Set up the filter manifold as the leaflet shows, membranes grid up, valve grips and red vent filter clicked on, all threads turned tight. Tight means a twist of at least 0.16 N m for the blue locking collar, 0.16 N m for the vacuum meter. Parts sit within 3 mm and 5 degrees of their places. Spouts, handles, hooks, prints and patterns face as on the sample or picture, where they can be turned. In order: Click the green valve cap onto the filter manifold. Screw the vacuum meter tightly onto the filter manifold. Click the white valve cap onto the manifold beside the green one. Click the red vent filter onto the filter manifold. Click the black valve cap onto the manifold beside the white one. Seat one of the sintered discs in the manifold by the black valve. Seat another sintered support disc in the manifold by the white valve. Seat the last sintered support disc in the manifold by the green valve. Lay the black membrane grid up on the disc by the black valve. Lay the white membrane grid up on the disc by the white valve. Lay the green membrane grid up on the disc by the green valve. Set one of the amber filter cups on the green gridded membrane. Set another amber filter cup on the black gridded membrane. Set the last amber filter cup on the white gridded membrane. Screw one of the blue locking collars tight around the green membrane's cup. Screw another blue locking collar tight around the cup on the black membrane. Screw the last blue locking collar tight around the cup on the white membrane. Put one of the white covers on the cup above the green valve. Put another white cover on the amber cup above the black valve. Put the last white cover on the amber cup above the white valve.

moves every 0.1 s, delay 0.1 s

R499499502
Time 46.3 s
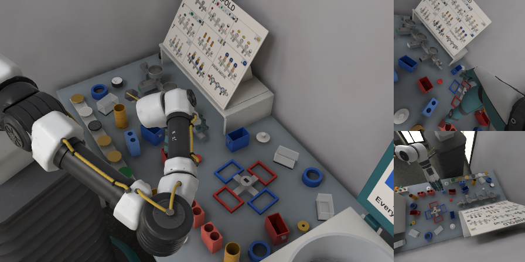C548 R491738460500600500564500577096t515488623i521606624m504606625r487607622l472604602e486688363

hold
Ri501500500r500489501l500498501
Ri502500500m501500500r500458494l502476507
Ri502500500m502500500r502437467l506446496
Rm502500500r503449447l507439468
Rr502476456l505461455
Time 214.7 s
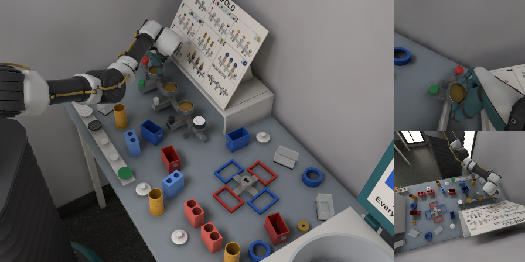C548 R464775575495600498465500594035t515513611i515581612m506544569r490541561l478540555e436714486

R499496498r500500502l500500502
R498490497l500500502
R496482495r500500502
R489478488500498500500r500500502
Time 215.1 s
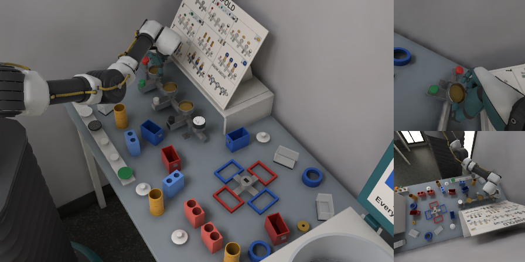C548 R464773575495600498465500594035t515512611i515581612m506544574r490540564l478539558e437715485

R480481478500493500500l501500501
R473486470500489499500r500500501
R466491464500487499500
R463497460500486499500
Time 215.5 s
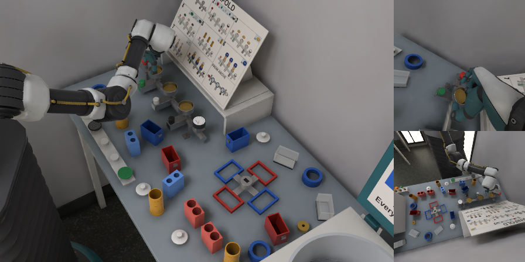C548 R457766567496600498458500591035t515512611i515581612m506544574r490540565l479539559e440723474

R461501458500485500500
R462503459500484500500
R462504459501484500500
R462504459501485500500
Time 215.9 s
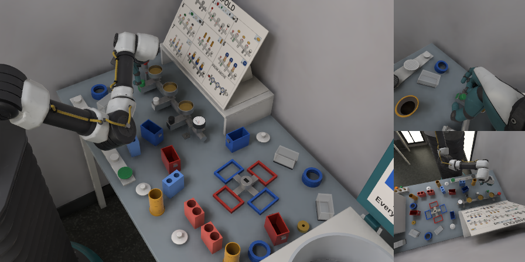C548 R442766551498600498440500580035t515512611i515581612m506544574r490540566l479539560e445730457

R462504459500485500500
R462505460500485500500
R463509461500485500500
R465516463500486500500
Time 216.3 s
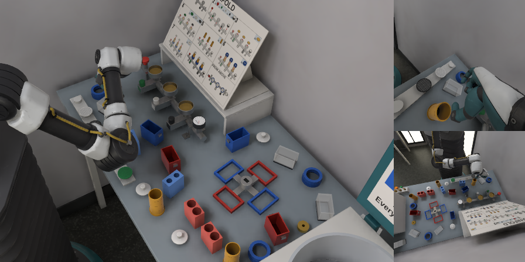C548 R427769534499600499424500565035t515512611i515581612m506544574r490540566l479539560e447732442

R471526469500488500500
R478532477501491500500
R486530487500495500500
R494522496
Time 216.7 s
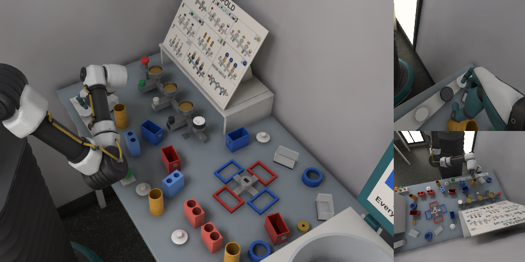C548 R414779521500600500414500551035t515512611i515581612m506544574r490540566l479539560e439738432

R499514500
R500507501
hold
R499500500
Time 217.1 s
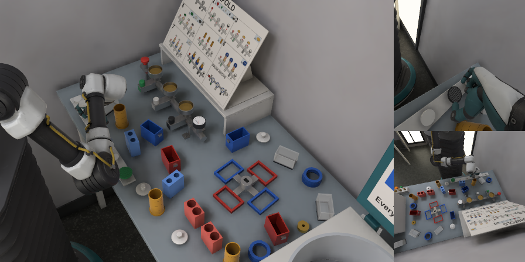C548 R413786520500600499413500550035t515512611i515581612m506544574r490540566l479539560e435741431

hold
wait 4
R499499501
R499500502
hold
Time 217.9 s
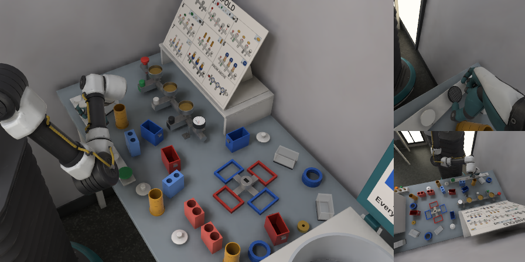C548 R413786520500600500413500550035t515512611i515581612m506544574r490540566l479539560e435741432

R499499500
hold
R499499500
R499504501
R499508502501500500500
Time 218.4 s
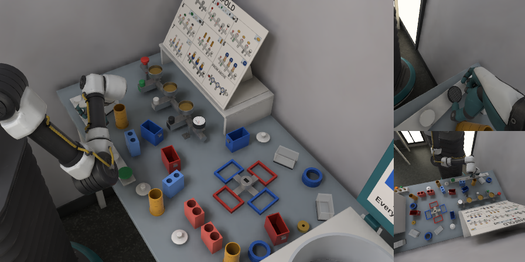C548 R413787520500600500413500550035t515512611i515581612m506544574r490540566l479539560e434742432

R499511501
R499511500
R499510500
R499507501
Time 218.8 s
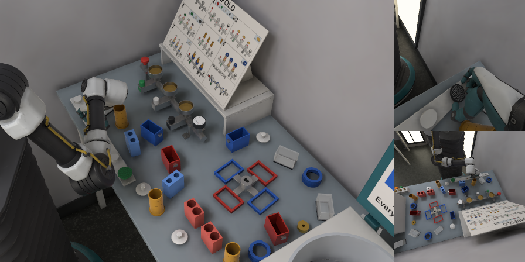C548 R413792520500600500413500550035t515512611i515581612m506544574r490540566l479539560e432743432

R499504500
R499501500
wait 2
Rt501505495i501495495
hold
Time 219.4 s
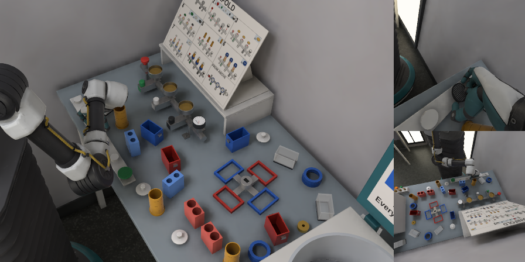C548 R413794521500600500413500550035t515512611i515581612m506544574r490540566l479539560e431743432

Ri501496497
Rt501505499i501495500
Rt500502500i500498500
Rt500504500i500496499m500500498r500500498l500500498
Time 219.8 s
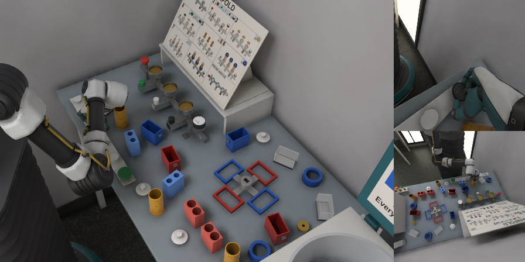C548 R413794521500600500413500550027t516517607i516576608m506544574r490540566l479539560e431743432

R499498500m500500497r500500497
R499495500t500505499i500495499m500500497l501500497
R499491500m500500497r500500497
R500484500m500500497r500500497l501500498
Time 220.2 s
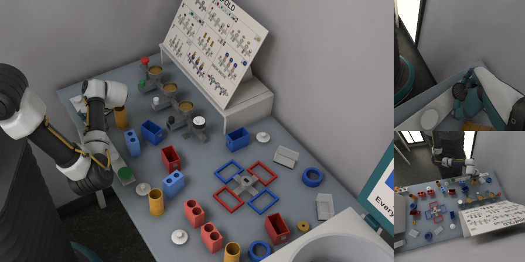C548 R413793521500600500413500550026t516518607i516576608m506544571r490540563l479539557e431743432

R502476500i501496498m500500497l500500498
R508465501m500500497r500500497l500500498
R516458501
R527460502m500500497r500501498l500501498
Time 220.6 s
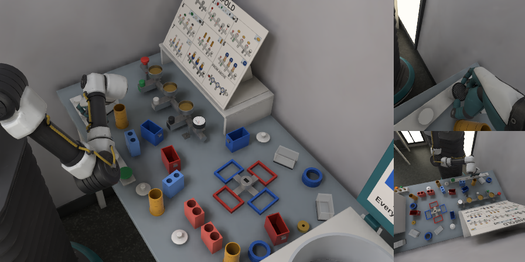C548 R415784521500600501413500550026t516519607i516576607m506544568r490540560l479539555e438740432

R537467503
R544478504
R549486505t501504499m500501499r500501499l500501499
R550491505
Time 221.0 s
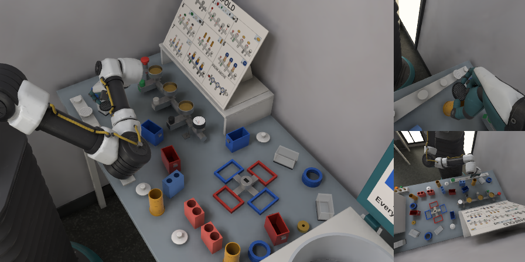C548 R430770522500600500413500550026t516519607i517576607m506544565r490541558l478540553e459722433

R551493505
R550494505
R551494505
R551494505
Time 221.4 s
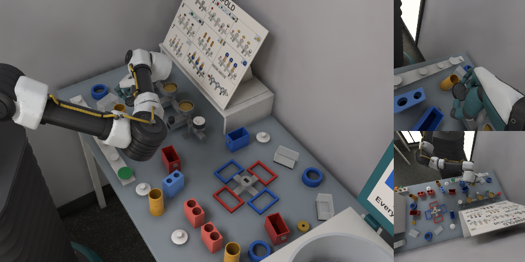C548 R451768524500600501413499550026t516519606i517576607m506545564r490542558l478541552e468707436

R551494505
R551495505500501499500
R551496504
R547498504
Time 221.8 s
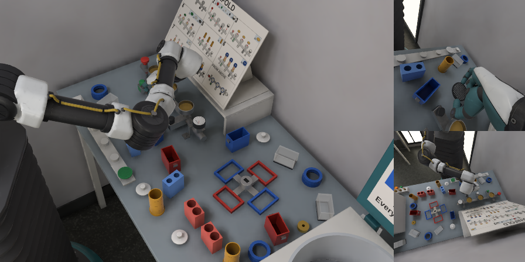C548 R473766526500600501414499550026t516519606i517576607m506545564r490542558l478541552e468706443

R540502503
R527507502
R515511501
R505510500
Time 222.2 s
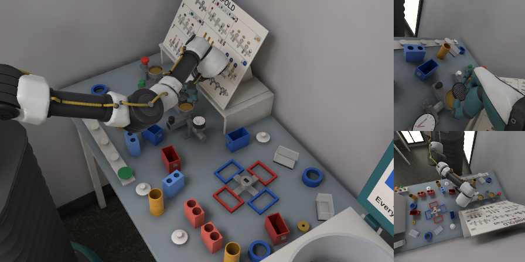C548 R491767528499600501414499551026t516519606i517576607m506545564r490542558l478541552e464707457

R500506499
hold
R498500498
hold
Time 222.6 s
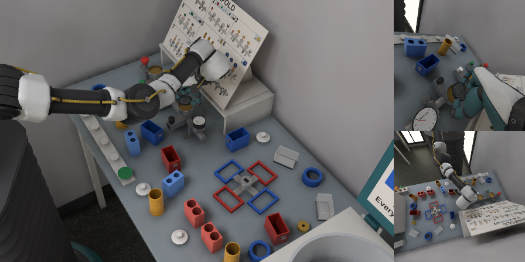C548 R493771528500600501414500551026t516519606i517576607m506545564r490542558l478541552e461708462

hold
hold
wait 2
R498496497
R497496497
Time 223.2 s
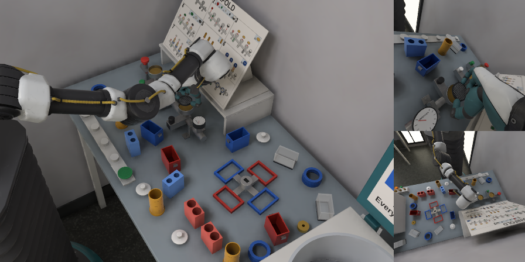C548 R493771528500600500414500551026t516519606i517576607m506545564r490542558l478541552e461708462

R497497497500499500500
hold
R498498499
hold
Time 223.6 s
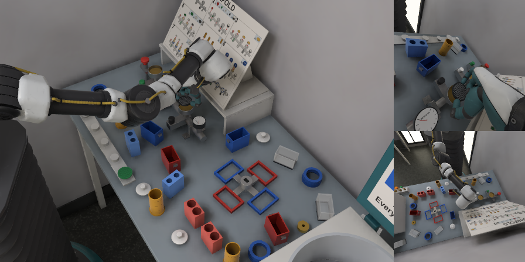C548 R492771527500600500413500550026t516519606i517576607m506545564r490542558l478541552e462708461

R499500500500501500500
R499504501499502500500
R499507501
R498507500
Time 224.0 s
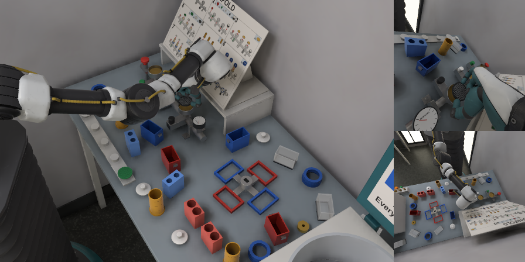C548 R493772528500600500414500551026t516519606i517576607m506545564r490542558l478541552e461708463

R497504499
hold
R498498497
hold
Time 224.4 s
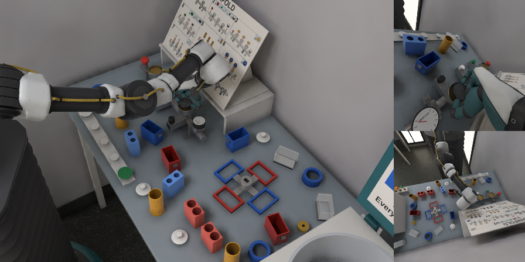C548 R493775528500600499414500551026t516519606i517576607m506545564r490542558l478541552e459708466

Rt500503499i500496499r500501500
Rt500501500i500498500
Rt500499500i500501500r500499500
Rt499497501i500502501r500499500
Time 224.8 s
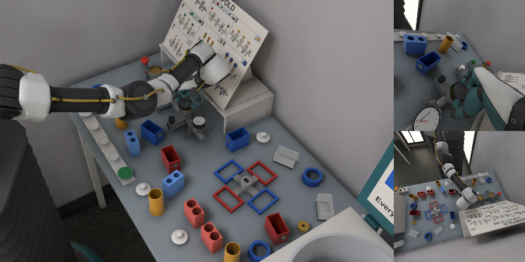C548 R493775528500600499414500551027t517519606i516576607m506545564r490542557l478541552e459708465

Rt499495503i499504504
Rt499496503i499504504
Rt499497503m500499503r500500502l500500502
Rm500499506r500500504
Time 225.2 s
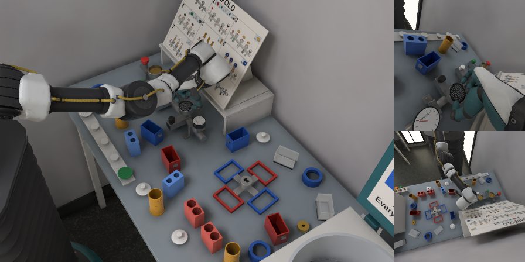C548 R493775528500600499414500551033t516514609i515580611m506545564r490541558l478541552e459708465

Rm500499507r500499503l501498503
R498497499m500500506r500500502l500499503
R498496499m500500504r500500502l500500503
R493491499501501500500r500500502l500500503
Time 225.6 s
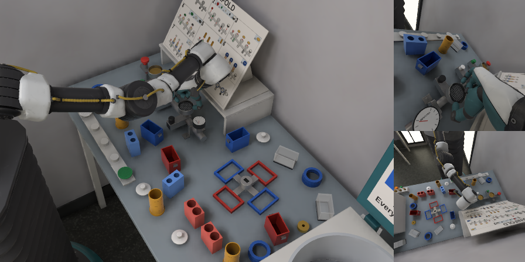C548 R493775528500600499414500551034t515513611i515581612m506543571r490541561l478540555e459708466

R487484499m500500502r500500502
R476484500500501500500m500500501r500500502
R464488502500502500500r500500502l500500501
R453493503
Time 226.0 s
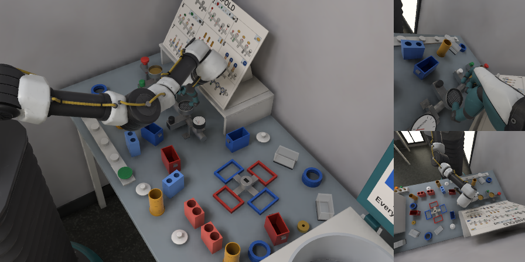C548 R488770529500600500415500552034t515513611i515581612m506544574r490541564l478540558e462710457

R448495504500502500500r500500502l501499501
R445498505500503501500r500499501
R444499505500503501500
R445500505500503501500
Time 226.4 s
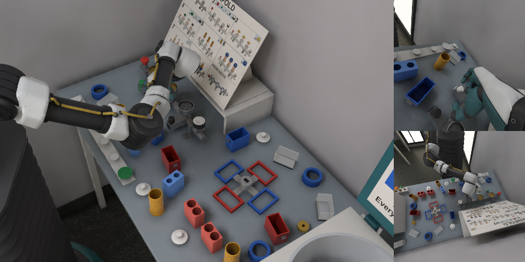C548 R468769531500600499416501555034t515513611i515581612m506544574r490541566l479539560e464712445

R444499506501503500500
R443500505501503500500
R445499505500503500500
R444500505500503500500
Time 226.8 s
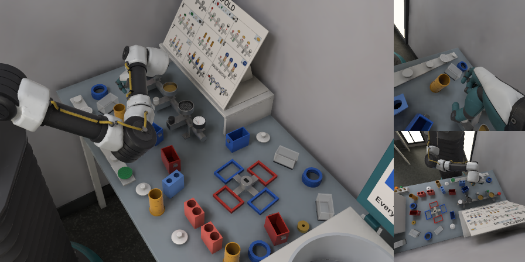C548 R445769533500600500419500559034t515513611i515581612m506544574r490540566l479539560e458721442

R444500506500503500500
R445502506500503500500
R446506506500502500500
R448514505500502500500
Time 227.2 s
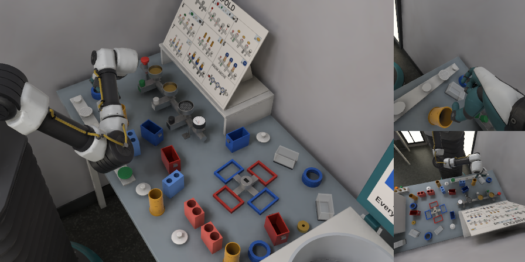C548 R422770535500600500422500562034t515513611i515581612m506544574r490540566l479539560e441736445

R457524504500502500500
R469530503
R483528501
R494521500
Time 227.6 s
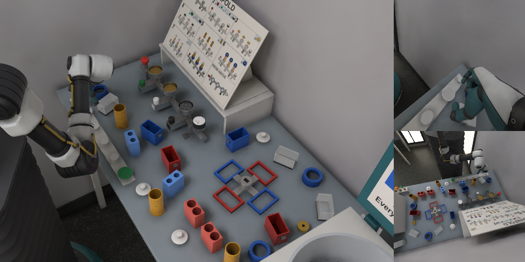C548 R404779537500600500423500564034t515513611i515581612m506544574r490540566l479539560e417747447

R499513500
R500506500
hold
R499499499
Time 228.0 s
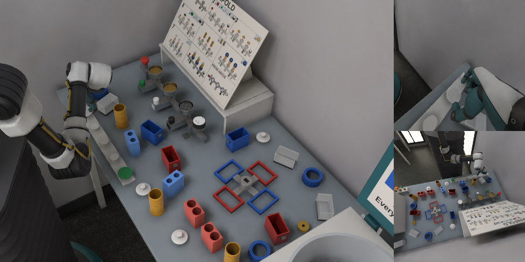C548 R403786538500600500423500564034t515513611i515581612m506544574r490540566l479539560e414748447

R499499499
hold
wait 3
R499499501
R500499501
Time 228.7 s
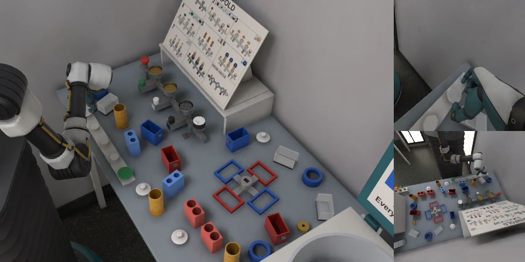C548 R403786537500600500423500564034t515513611i515581612m506544574r490540566l479539560e414748446

hold
hold
hold
R499504499
R499509499
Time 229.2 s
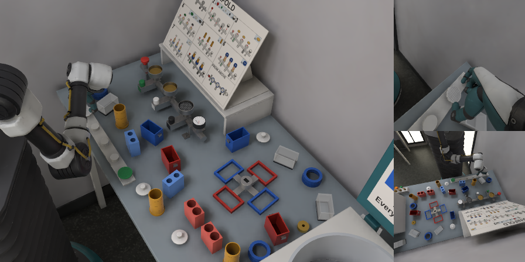C548 R403787538500600500423500564034t515513611i515581612m506544574r490540566l479539560e414748447

R499512499
R499511499
R499510499
R499508500
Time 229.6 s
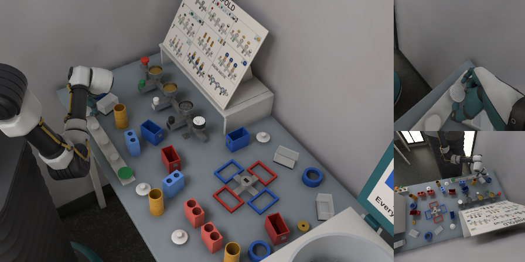C548 R403792537500600500423500564034t515513611i515581612m506544574r490540566l479539560e413748446

R499504500
hold
hold
Rt501505496i501495496
hold
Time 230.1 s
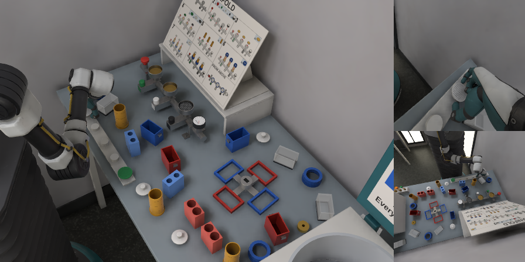C548 R403794538500600500423500564034t515513611i515581611m506544574r490540566l479539560e413748446

Ri501496497
Rt501503499i500500499
Rt500502499i500499500m500500499
Rt500504499i500497500m500500497r500500497l500500498
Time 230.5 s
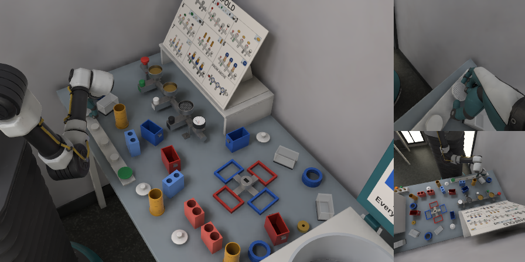C548 R403794538500600500423500564028t516518607i516577608m506544574r490540566l479539560e413748446

hold
R499496500t500504499i500495498m500500497r500500497l501500497
R499492500i501495498m500500497r500500497
R500483500m500500497r500500497l501501497
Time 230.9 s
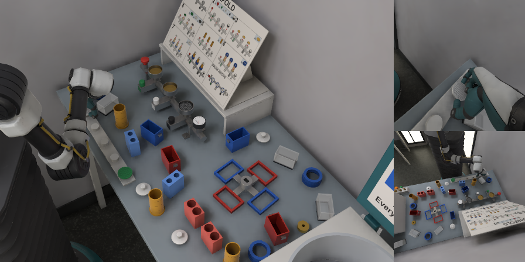C548 R403793538500600500423500564026t516519606i516576608m506544571r490540563l479539557e413748446

R504476500m500500497r500500497
R514467502m500500497l500500498
R526463504i500496499m500500497r499501498l500500498
R538466507
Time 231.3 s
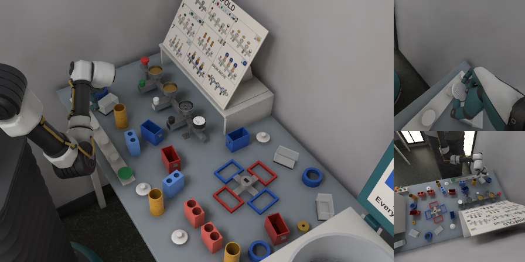C548 R407783538500600500423500564026t516519606i516576607m506544567r491540560l479539554e417747447

R546475509500501500500
R551482509m500501499r500501499l500501499
R552486509
R552489509
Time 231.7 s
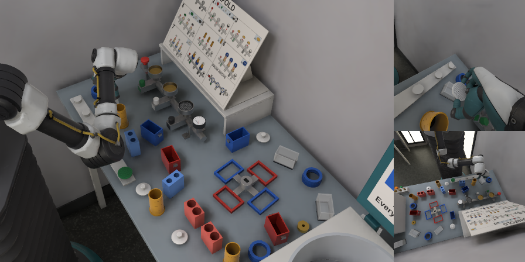C548 R427773542500600500424500565026t516519606i516576607m506544565r490541558l479540553e437738450

R552489509
R551489509
R552489509
R552490509
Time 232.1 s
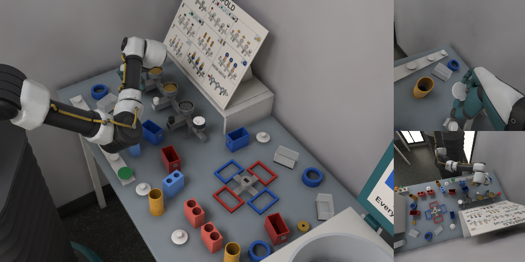C548 R449769546500600500424500565027t516519606i516576607m506545565r490541558l479541552e449727454

R550491509
R548493509
R545496508
R532502505
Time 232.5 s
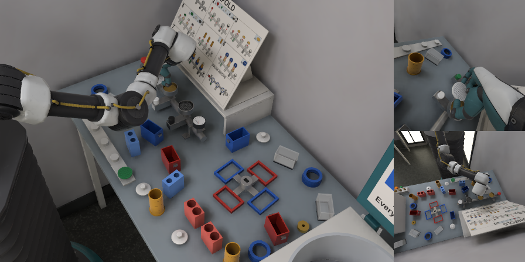C548 R471767550499600500424499565027t516519606i516576607m506545565r490541558l479541552e453717465

R518508502
R507510499
R501506499
R499502499
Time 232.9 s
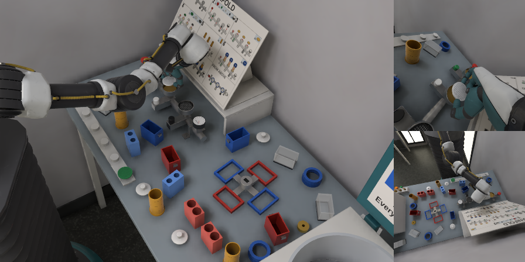C548 R478770551499600500424500565027t516519606i516576607m506545565r490541558l479541552e451711475

R499500498
hold
hold
hold
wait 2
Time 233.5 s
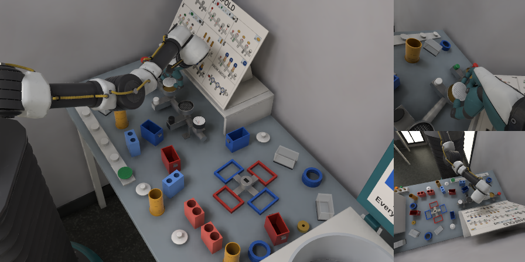C548 R479771551500600500424500565027t516519606i516576607m506545565r490541558l479541552e450711476

R497497497
hold
hold
hold
R499501500500499500500
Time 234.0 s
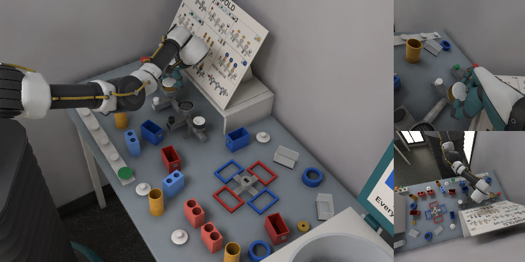C548 R478771551500600500424500565027t516519606i516576607m506545565r490541558l479541552e451712475

R499505501
R498506501
R498505499
R498502498
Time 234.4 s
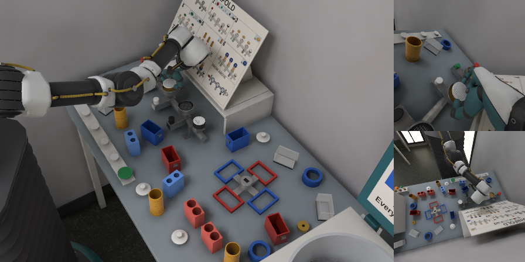C548 R478773551500600500423500564027t516519606i516576607m506545565r490541558l479541552e449710478

hold
hold
Rt500503500i500497499r500501500
Rt500501500i500499500
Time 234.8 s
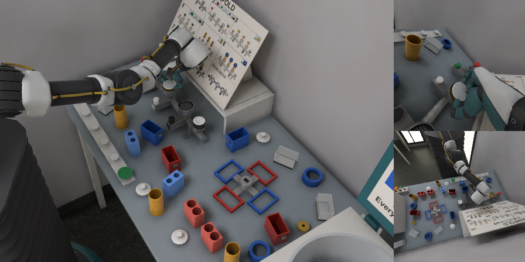C548 R478774551500600500423500564027t516519606i516576607m506545565r490541558l479541552e449709479

Rt500499500i500501500r500499500
Rt499497501i499503502r500499500
Rt499495503i499504505
Rt499496503
